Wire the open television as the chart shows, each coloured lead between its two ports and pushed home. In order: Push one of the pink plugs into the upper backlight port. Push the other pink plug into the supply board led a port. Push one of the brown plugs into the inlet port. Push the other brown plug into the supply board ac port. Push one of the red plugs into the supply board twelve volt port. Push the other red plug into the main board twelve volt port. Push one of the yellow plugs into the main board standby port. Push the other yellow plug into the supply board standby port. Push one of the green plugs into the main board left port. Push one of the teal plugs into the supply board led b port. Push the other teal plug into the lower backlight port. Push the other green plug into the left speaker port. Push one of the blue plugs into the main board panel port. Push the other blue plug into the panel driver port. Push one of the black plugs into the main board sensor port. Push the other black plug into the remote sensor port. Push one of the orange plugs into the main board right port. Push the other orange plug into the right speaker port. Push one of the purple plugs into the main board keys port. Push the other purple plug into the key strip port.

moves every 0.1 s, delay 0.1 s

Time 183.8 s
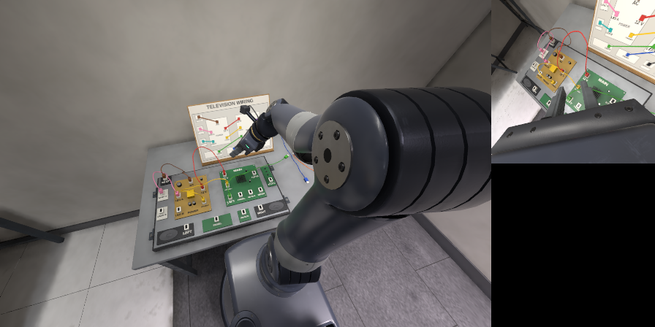C551 R492612358441579517544513589031e530524274 E485551

R527500525489526506500
R528500525489526506500
R528499526490527507500
R529500526490527508500
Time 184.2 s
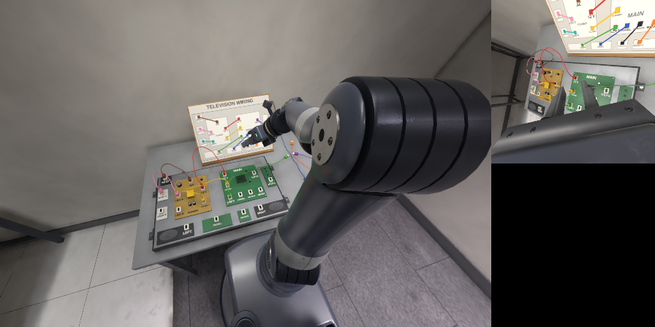C551 R504612369443577528572532561031e531525280 E485551

R530500527490526508500
R530500527491526509500
R530500528491526510500
R531500528491526510500
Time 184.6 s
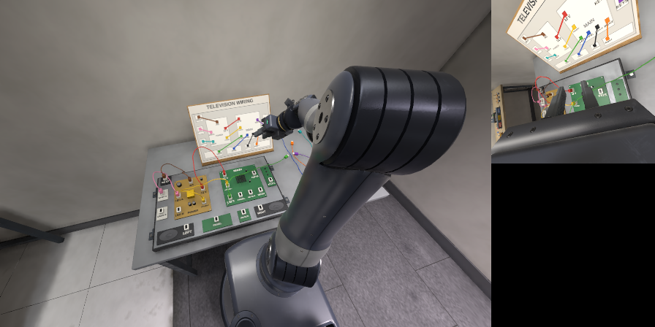C551 R517612381446574540584549523031e534526286 E485551

R531500528491526511500
R531500528492526512500
R532500529492525512500
R533499529493525512500
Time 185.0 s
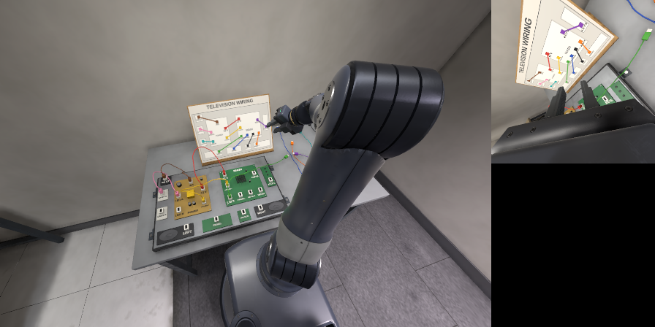C551 R531612393451572550575563482031e538528294 E485551

R533499530493525513500
R533500530493525514500
R534500531494525515500
R534499531495525516500
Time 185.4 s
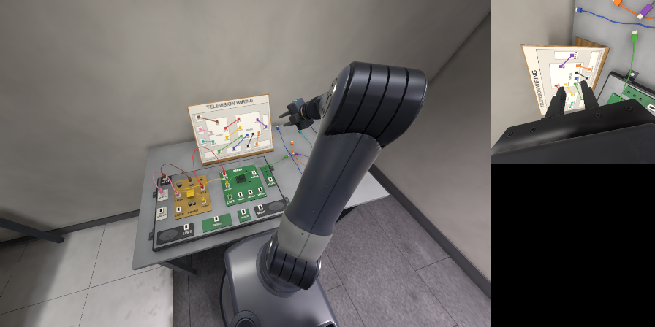C551 R546612407458569559548572450031e543531303 E485551

R535499531495524516500
R535500532496524517500
R536500532497524518500
R536500532497524518500
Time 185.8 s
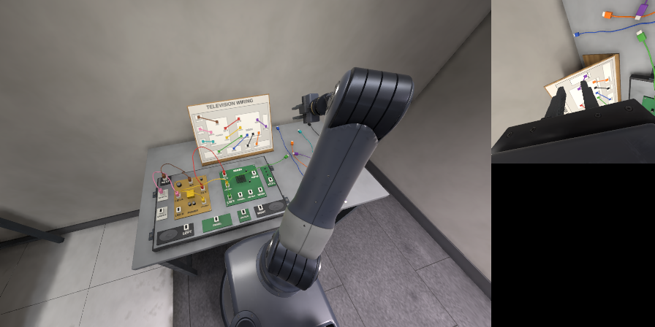C551 R561612421464564568507575434031e550537312 E485551

R537500533498523518500
R536504532498522519500
R535510531498522520500
R531517528497521521500
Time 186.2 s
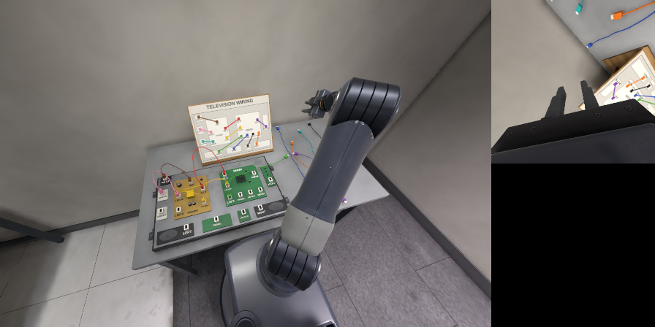C551 R577613435472558577463567436031e557545322 E485551

R527525525496520522500
R523533521495519522500
R518538515494518522500
R513542511494518523500
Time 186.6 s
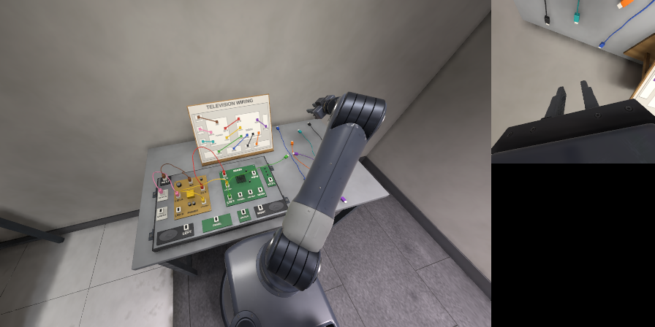C551 R589624447478555581426545449031e565558332 E485551

R511546509493517522500
R510553509493515520500
R509555509494513516500
R507553509496509511500
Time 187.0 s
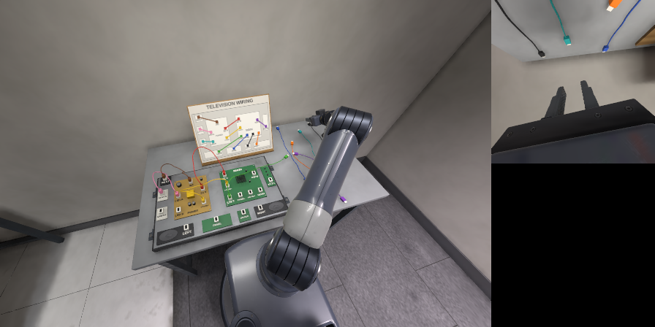C551 R595645452479556580406512468031e570572340 E485551

R504545509498504506500
R502529507
R500515504
R499505501
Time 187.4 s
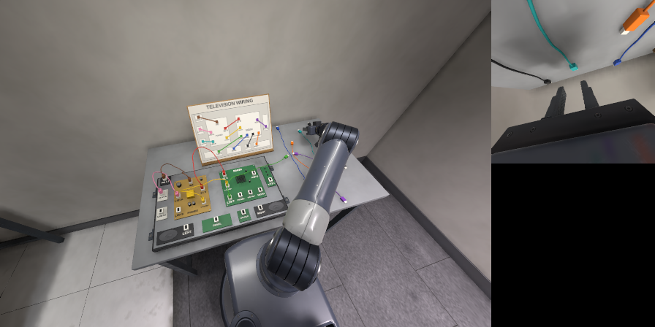C551 R597665456479557579403499475031e573588346 E485551

R499501500
hold
hold
hold
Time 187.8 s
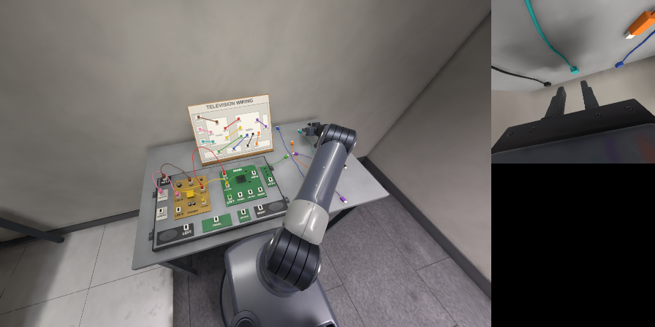C551 R597666457480557580403500475031e573590346 E485551

hold
R500498498
hold
R499498499
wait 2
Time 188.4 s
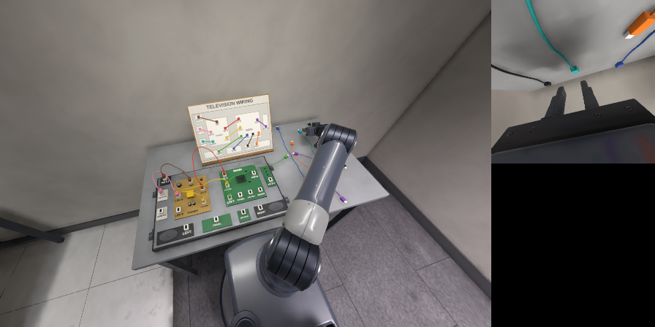C551 R597666457480557580403500475031e573590346 E485551

hold
R493508509498502499500
R487518518496503499500
R487522518496503499500
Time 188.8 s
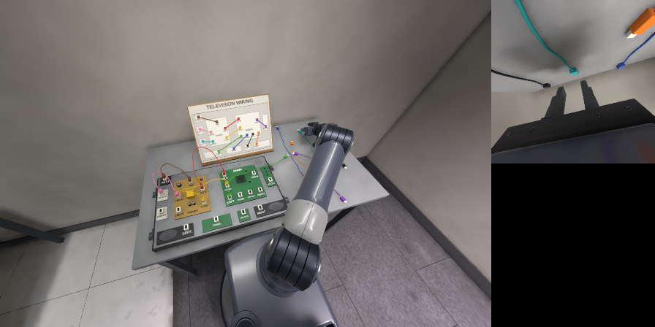C551 R595669460481559579403500477031e572591348 E485551

R493520513
R496516508499501500500
R498512504
R499505501
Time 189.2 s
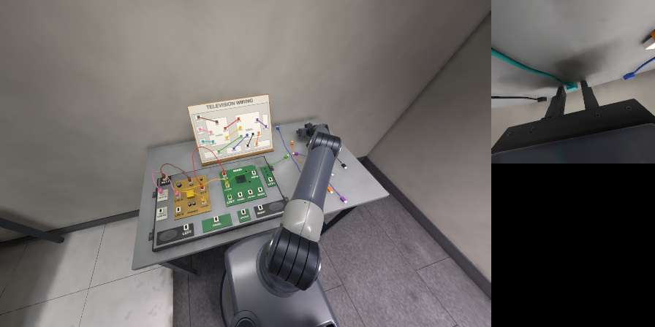C551 R592677465484562577402500479031e569602351 E485551

R500500500
hold
hold
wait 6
R500488496
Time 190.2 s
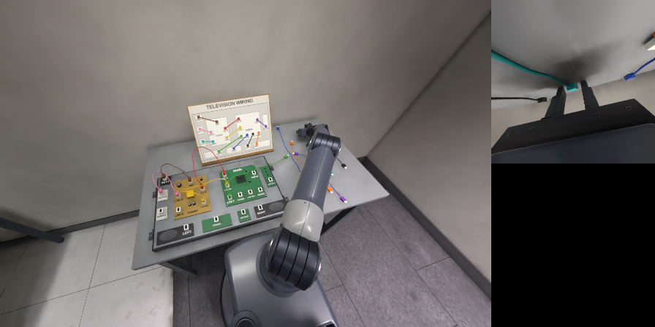C551 R592677465484562577402500479031e569603352 E485551

R501478491
R504472481
R505474473
R504480478
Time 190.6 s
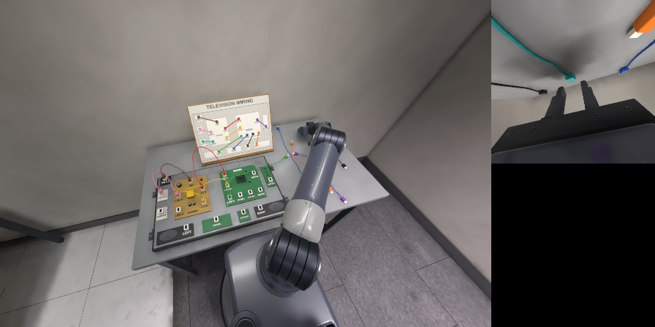C551 R593670461484562577402500480031e570593349 E485551

R501490487
R500497495
R500498498
R500499499
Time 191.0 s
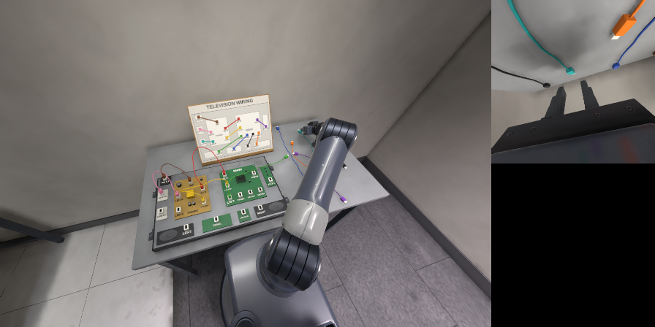C551 R594664455484562577402500479031e570584346 E485551

hold
hold
hold
R497510512
R495521523
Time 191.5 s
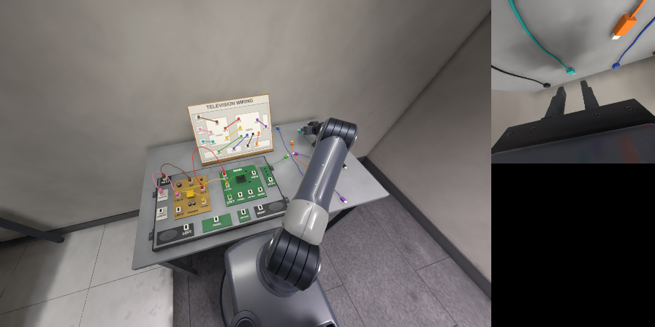C551 R594665455484562577402500480031e570584346 E485551

R495526522
R497521516
R498517510
R499513505
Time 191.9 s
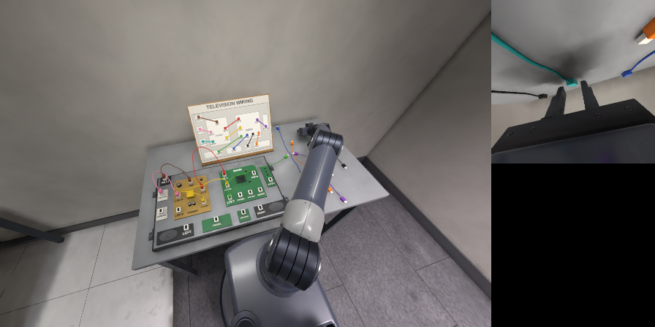C551 R592676464483562577402500479031e570599351 E485551

R499506501
hold
R499504500500500500468
hold
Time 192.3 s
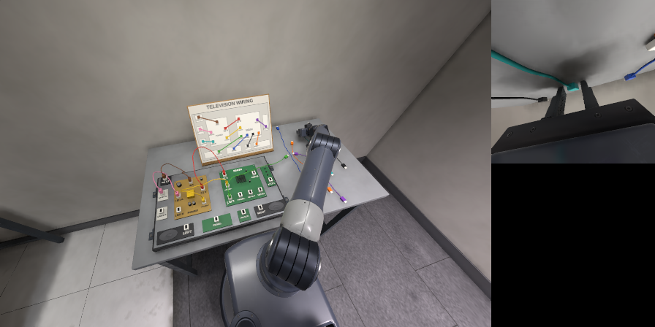C551 R593677465484561577402500480030e570603352 E485551

hold
hold
hold
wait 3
R497490499
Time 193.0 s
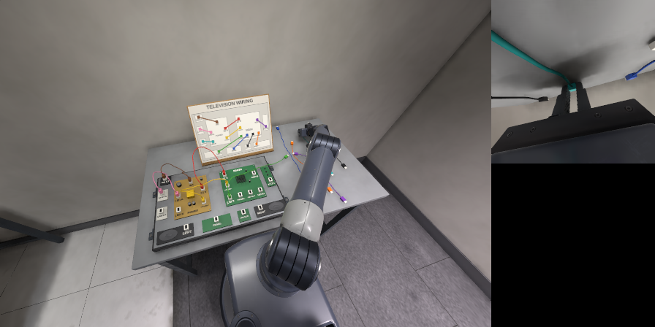C551 R593677466484561578402501480014e570603352 E485551

R496475498498499500500
R494454495496499499500
R491443491493498499500
R489439489489495497500
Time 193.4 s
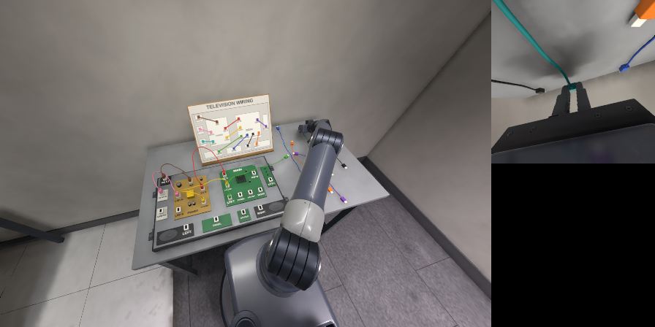C551 R591667464484563576402500479014e568595350 E485551

R488443486484494496500
R487445477481493495500
R486450466480491493500
R485463452479489492500
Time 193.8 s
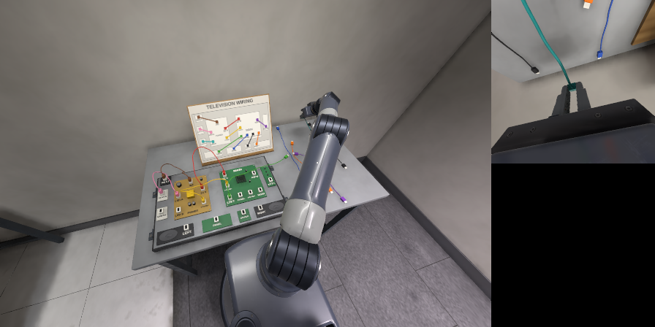C551 R586642458482579559404500471014e564580347 E485551

R483478441479487492500
R482489436479487491500
R481496434479487490500
R478499434479486489500
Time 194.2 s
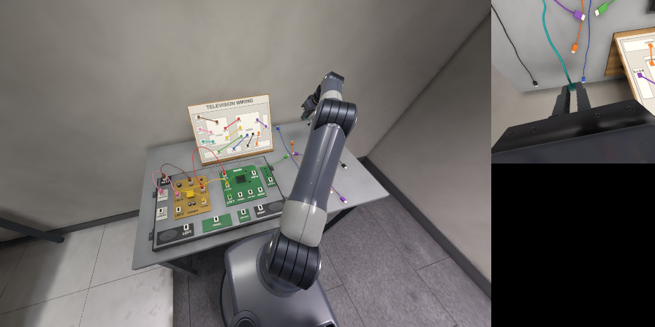C551 R579631435486595529411501455014e557563340 E485551

R476500435480487488500
R473500437481487487500
R471500439482487486500
R470500440483487486500
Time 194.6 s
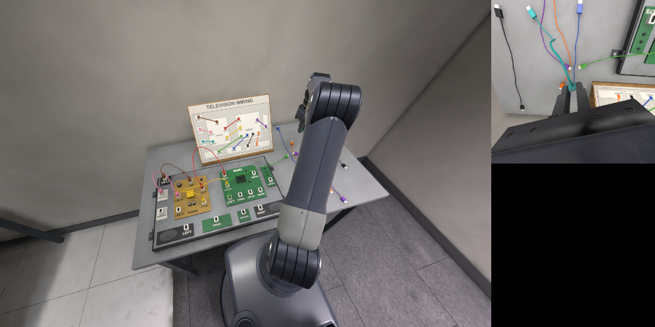C551 R569631408501600500421501438014e547548330 E485551

R470499441484488486500
R470499442484488485500
R470500442485488484500
R471500443487488484500
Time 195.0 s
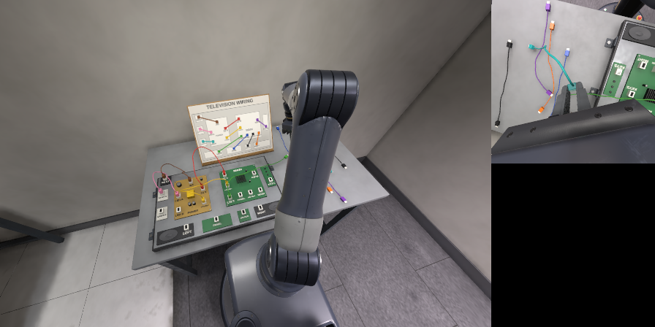C551 R556631383526594479434501425014e535539319 E485551

R471499444488488485500
R471500444491488488500
R471500445494488492500
R469500446497488496500
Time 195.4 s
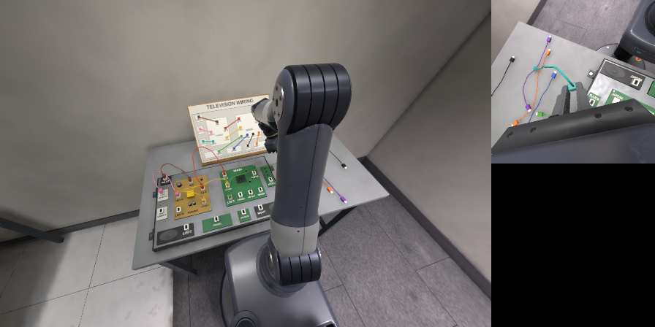C551 R544631359550581471449501414014e525533308 E485551

R467500448498489499500
R460500453499489501500
R454501461499489501500
R447501471499489501500
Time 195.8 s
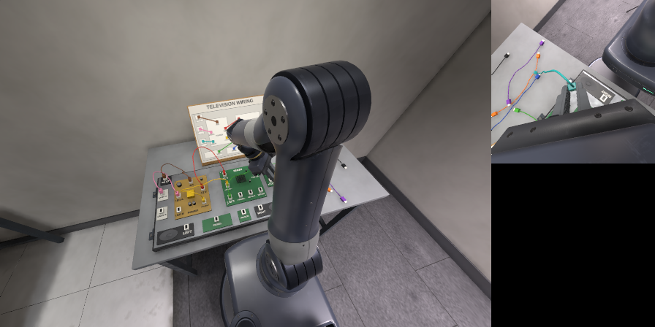C551 R528630337558579480465501406014e520527293 E485551

R442501481499489501500
R439501490499488501500
R438501495499488501500
R437501498499488501500
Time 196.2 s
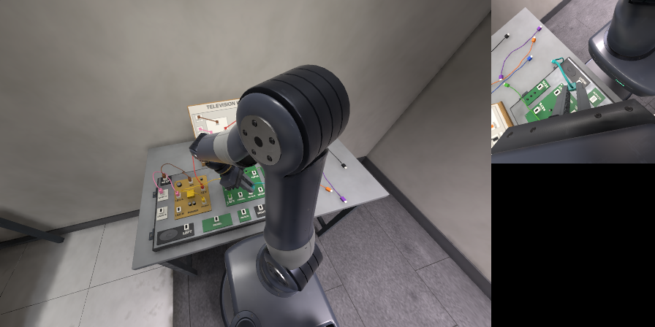C551 R504631328561579490483501402014e512528289 E485551

R437501499499488500500
R437501498499489500500
R436501498499488501500
R438501499499488501500
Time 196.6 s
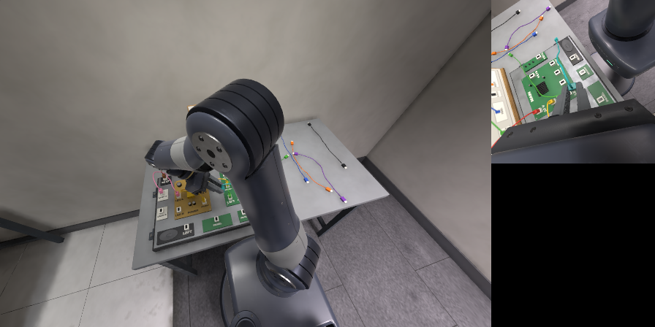C551 R476631327562578501500501400014e497533292 E485551

R437502499499489501500
R438505498500490501500
R439510497500491501500
R448524495500493500500
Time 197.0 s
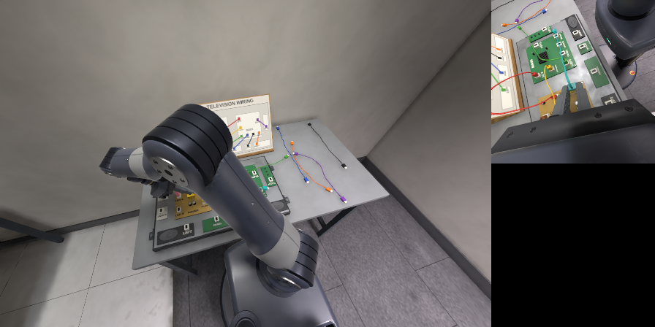C551 R449631327561579511517500401014e480543292 E485551

R461538494499495500500
R476545494499496501500
R490544495500498501500
R498532497
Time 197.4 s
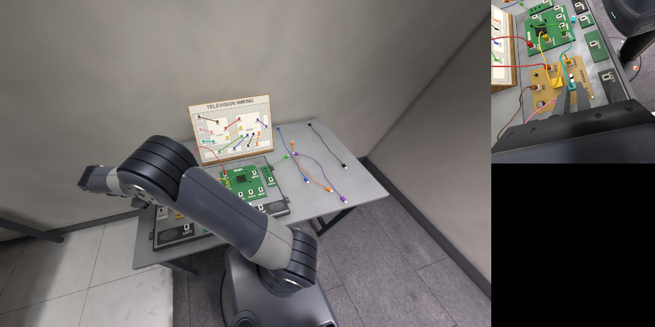C551 R431645325560578516525500403014e465557293 E485551

R500518498
R501508499
hold
hold
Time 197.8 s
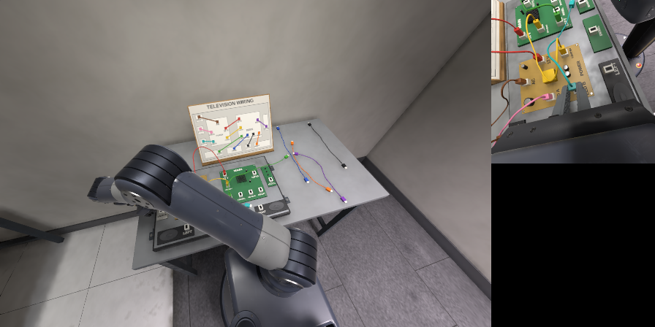C551 R430655324560579516526500403014e461561293 E485551

hold
hold
hold
R502500500
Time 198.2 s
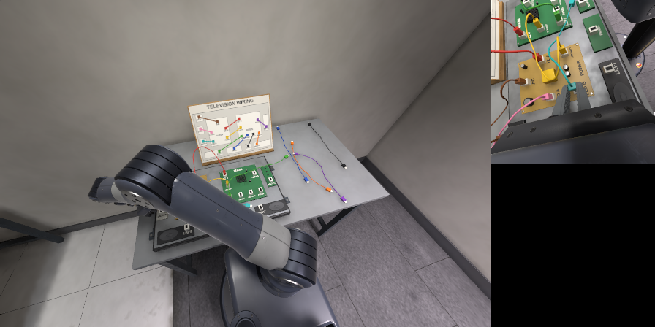C551 R430655324560579516526500403014e461561293 E485551

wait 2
R501499500
hold
R501500500
R500504498
